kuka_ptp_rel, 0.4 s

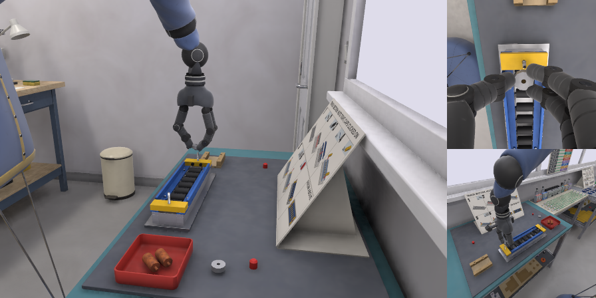R joints 127 5 -124 107 -51 26 -151, 666 113 130, 0 0 -100, 95 -31 0, 14, tips 0 -20 177, 15 15 177, -15 18 178. Torso joints 580. Base. Camera 665 -941 442, 8 95 -30, 100 -8 1

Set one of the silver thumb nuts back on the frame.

PTP_REL {A1 -0.89, A2 -1.04, A3 -0.13, A4 -1.30, A5 0.09, A6 -0.19, A7 -0.10}
GRIP(0.3)
